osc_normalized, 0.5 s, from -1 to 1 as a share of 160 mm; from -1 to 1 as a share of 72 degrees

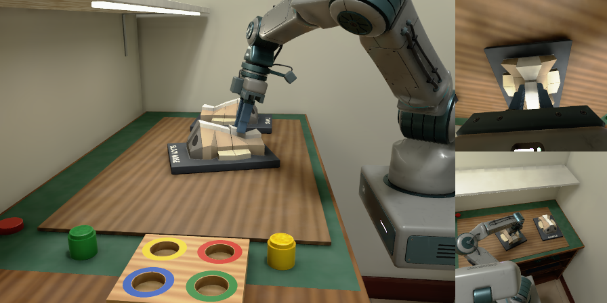R 479 -62 89, 25 7 -97, -28 96 0, 26. Base. Camera 409 924 334, 10 -95 -30, -99 -10 0

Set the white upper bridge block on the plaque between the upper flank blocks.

[0.000, 0.001, -0.043, 0.000, 0.000, 0.000, 1.00, 0.000, 0.000, 0.000]
